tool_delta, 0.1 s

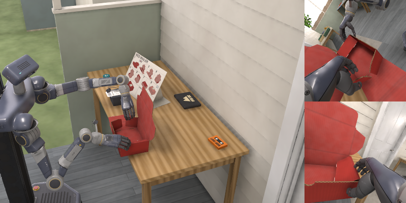R -169 1229 1510, 43 84 34, 90 -40 -16, 64, tips 15 9 125, 23 92 125, 4 84 125, -13 80 122, -28 82 109. L -157 1210 1780, 17 98 4, -10 -2 99, 32, tips 15 -22 124, 22 -69 125, 5 -70 125, -13 -68 121, -28 -73 109. Base. Camera 2085, 0 52 85, 100 0 0

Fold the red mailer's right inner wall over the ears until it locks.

R496497510503499501485t500504499i498488501m500501500r500501500 L491482477501501497513t500506500i500493501m499493500r500490500l500493500 B500500500
